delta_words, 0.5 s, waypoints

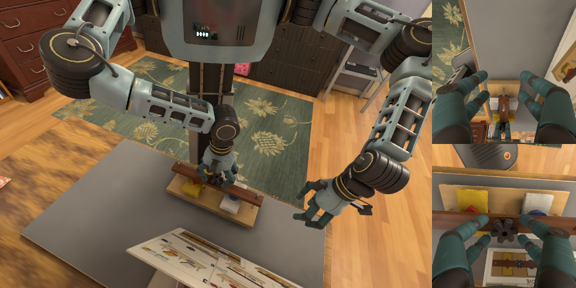R 43 524 358, 0 100 0, 94 0 -33, 45, tips 19 -31 131, 19 31 131, -19 31 131, -19 -31 131. L 285 504 252, -23 97 10, -40 0 -92, 49, tips 19 32 131, 19 -32 131, -19 -32 131, -19 32 131. Base. Camera 651, 6 72 69, 100 -8 0

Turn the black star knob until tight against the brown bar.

R right 0 tipaway 0 close 18t500512500i500488500m500488500r500512500 L right 0 tipnear 1 tipright 1 open 1t500501500i500501500m500500500r500501500 B500500500
